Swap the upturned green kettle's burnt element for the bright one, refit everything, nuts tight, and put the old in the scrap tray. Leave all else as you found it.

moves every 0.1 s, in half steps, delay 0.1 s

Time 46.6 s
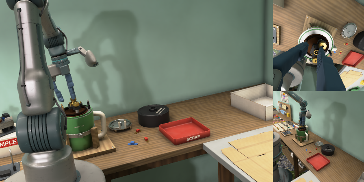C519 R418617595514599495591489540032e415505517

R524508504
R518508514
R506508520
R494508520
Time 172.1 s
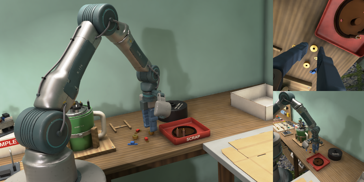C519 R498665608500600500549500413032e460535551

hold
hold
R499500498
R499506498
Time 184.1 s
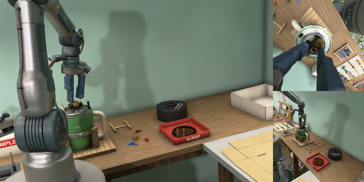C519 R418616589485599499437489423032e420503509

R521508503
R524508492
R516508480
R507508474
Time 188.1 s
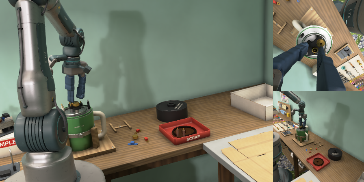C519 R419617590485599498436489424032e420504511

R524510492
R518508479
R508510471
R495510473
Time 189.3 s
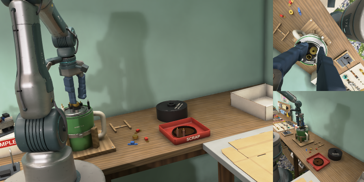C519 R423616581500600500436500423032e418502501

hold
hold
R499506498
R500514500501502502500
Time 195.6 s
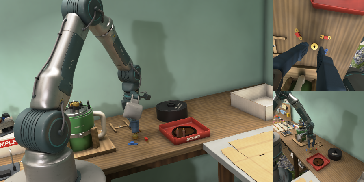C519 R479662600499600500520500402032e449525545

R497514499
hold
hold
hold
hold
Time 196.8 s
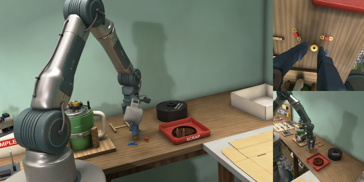C519 R478665600500600500520500402032e450527547

R497522499
R497520499
R497516502
R498510504
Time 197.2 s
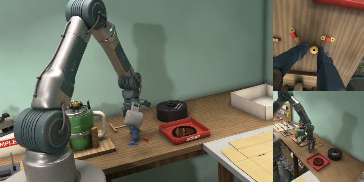C519 R478670601500600500520500402032e451529550

R497504502
R497500499500498500500
hold
hold
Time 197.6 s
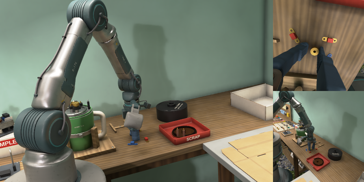C519 R478672601500600500520500402032e452531551

hold
R499496498500500500468
hold
hold
R497498499
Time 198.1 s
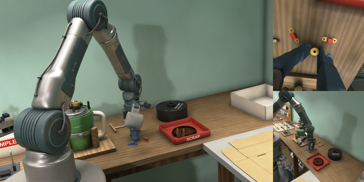C519 R478671601500600500520500402022e452531551

hold
hold
hold
R499486498
R499472498500502500500
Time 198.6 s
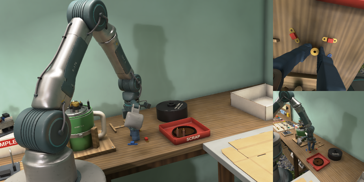C519 R478671601500600500520500402022e452531551

R496454498500506500500
R494438499499514498500
R487410499499528498500
R480386498500540500500
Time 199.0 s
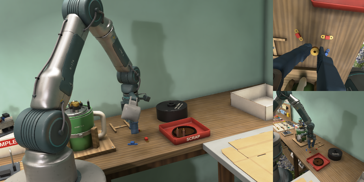C519 R478661601500600500513500401022e449526547

R466372498500554500500
R450370499500566500500
R431374499500576500500
R416384498500580500500
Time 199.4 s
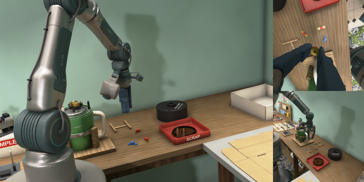C519 R469635601501600500471500404022e439514534

R399398497500582500500
R386414499500582500500
R373432497501580502500
R366450497499576503500
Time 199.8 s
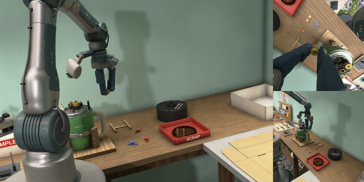C519 R448615601502600500422501437022e427507521

R363474496499566503500
R370498499501554502500
R397522498501538502500
R432536498501524502500
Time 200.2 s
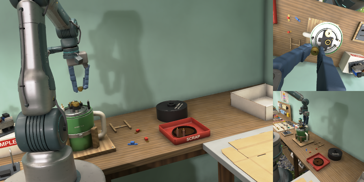C519 R421611601501600500403501478022e419505515

R468536499499512503500
R490524499
hold
R501502497
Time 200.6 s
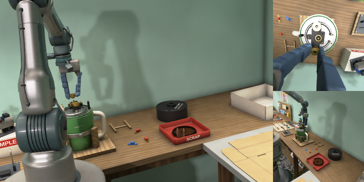C519 R415617601500600499401500486022e417506518

hold
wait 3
R502498496
hold
hold
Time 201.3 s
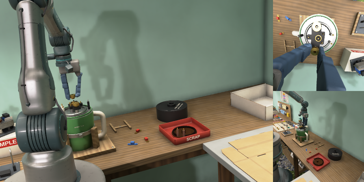C519 R415618601500600499401500485022e417506519

R502498499
hold
hold
R501498497
R500502496503500501500
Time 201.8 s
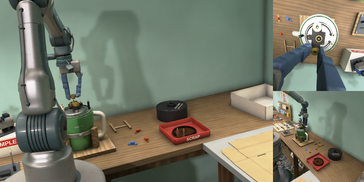C519 R415618601500600499401500485022e417506519

R500506496
R500506496
R501508497
R501508497
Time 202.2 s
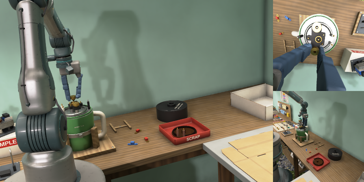C519 R415619600500600501401500485022e417506518

R501504497
R501498497
hold
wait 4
R500498500499520498500
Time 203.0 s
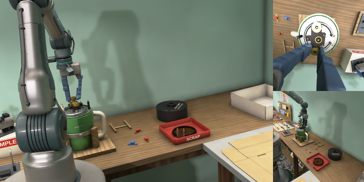C519 R415620600500600501401500485022e417506519

R501498502499542498500
R502498503502562499500
R503498505502576499500
R503498505502582499500
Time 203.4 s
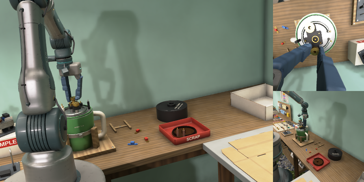C519 R415620601500600500402500519022e417506520

R503498505501582497500
R505498504501582497500
R507498503501582497500
R507498503499584498500
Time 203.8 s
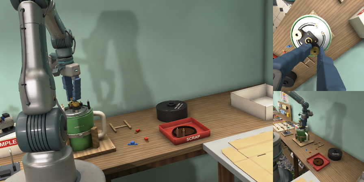C519 R416620603500600500430500572022e417506521

R507498503499578498510
R506498501501548497500
R501498502501518497500
hold
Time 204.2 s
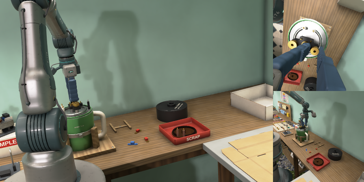C519 R417620603500600501468499595031e417507522

R499498498
R501484497
R501470497
R501468497
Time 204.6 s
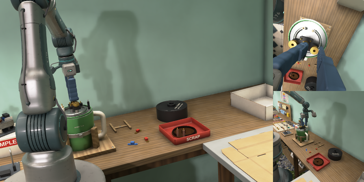C519 R417618603501600500468500595032e417507522

R499476498500492500500
R499486498503458501500
R498494497506422498500
R498498494509402499500
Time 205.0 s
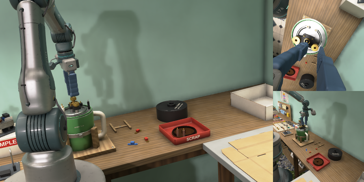C519 R417614604501600502450499587032e417506519

R497498495508398502500
R498498497507398503500
R498498497508398505500
R497498495506398506500
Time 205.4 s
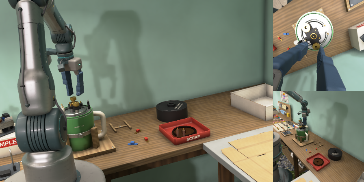C519 R416615603497600507405495530032e418505515

R497498495507398507500
R497498495505398508500
R497500492503406508500
R497504495500440504500
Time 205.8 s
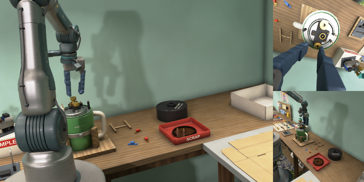C519 R416615602487599506410491458032e419505515

R498510497501476502500
R499510498
R501506497
R501506497
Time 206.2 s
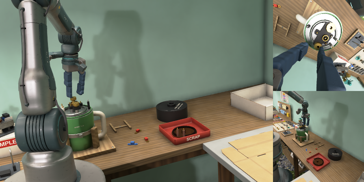C519 R415616602485599504419490442032e420505517

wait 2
R492506503
R485508507
R488508515
R498508520
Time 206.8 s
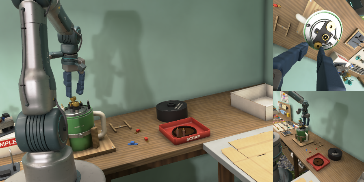C519 R414616603485599503419490442032e419506518

R509508518
R518508510
R522508498
R520508487
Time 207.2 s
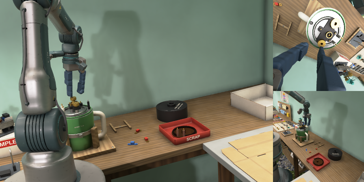C519 R415616606485599503419489442032e420507521

R512508478
R501508471
R488508474
R478508483
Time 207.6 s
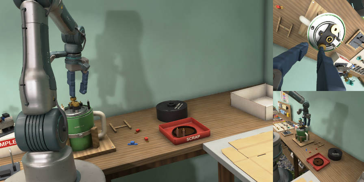C519 R418616603485599504419490442032e420506518

R475508497
R476508510
R486508518
R498508523
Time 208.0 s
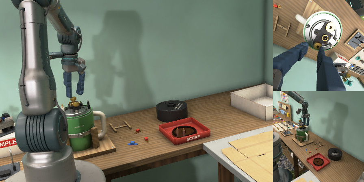C519 R414616602485599503419490442032e419506518

R511508517
R518508510
R521508496
R520508487
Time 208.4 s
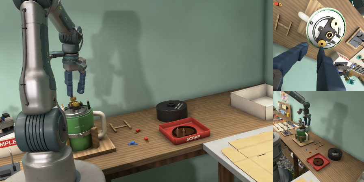C519 R415616606485599503419489442032e420507521

R511508476
R499508472
R487508475
R478508483
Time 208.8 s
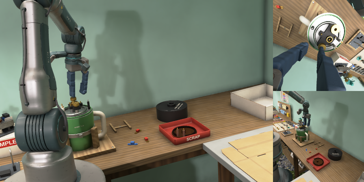C519 R418616603485599504419490442032e420506519

R475508497
R478508509
R487508517
R498508523
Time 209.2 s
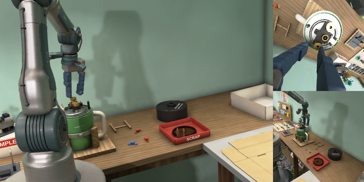C519 R414616602485599503419490442032e419506518

R509508518
R519508512
R521508496
R519508486
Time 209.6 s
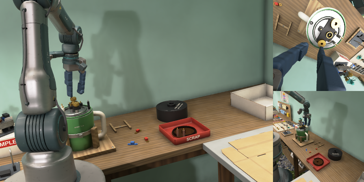C519 R415616606485599503419489442032e420507522

R511508476
R499508472
R487508475
R478508483
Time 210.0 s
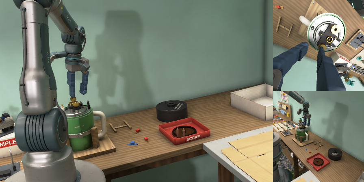C519 R418616603485599504419490442032e420506519

R475510497
R478510509
R486508518
R498510523
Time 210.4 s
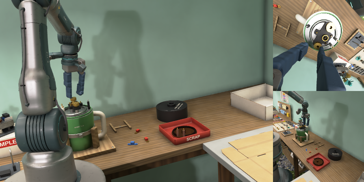C519 R414616602485599503419490442032e419506518

R509510518
R518508510
R522508498
R520508487
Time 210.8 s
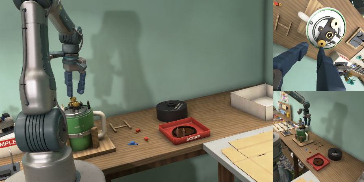C519 R415616606485599503419489442032e420507522

R511508476
R499508472
R488508477
R479510485
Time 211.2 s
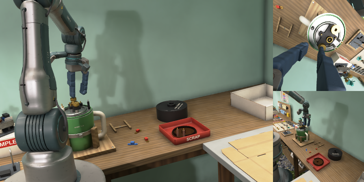C519 R418617603485599504419490442032e420506519

R480510491
hold
hold
R496508498
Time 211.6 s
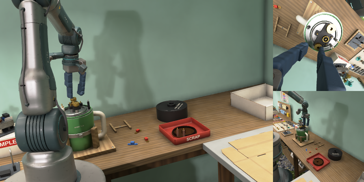C519 R416617602486599504419490442032e420505518

R494508499
R488508503
R482508509
R487508517
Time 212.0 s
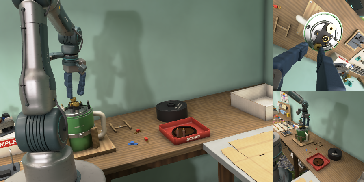C519 R415617602485599503419490442032e419506518

R497508521
R509508518
R518508510
R521508496
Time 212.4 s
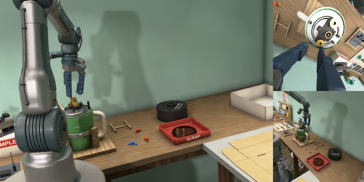C519 R414617606485599503419489442032e420507521

R519508486
R511508476
R499508472
R487508475
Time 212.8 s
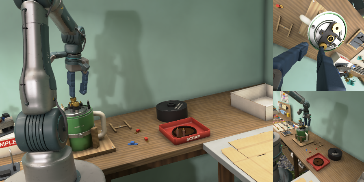C519 R418617605485599504419490442032e420506520

R478508483
R475510497
R478508509
R486508518
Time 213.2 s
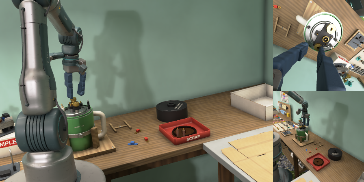C519 R415617602485599504419490442032e419505518

R498510523
R509508518
R518508510
R522508498
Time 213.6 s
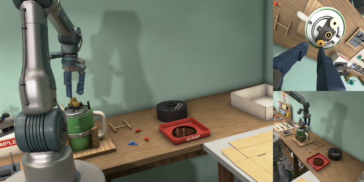C519 R414617606485599503419489442032e420507522

R520508487
R512508478
R499508472
R487508472
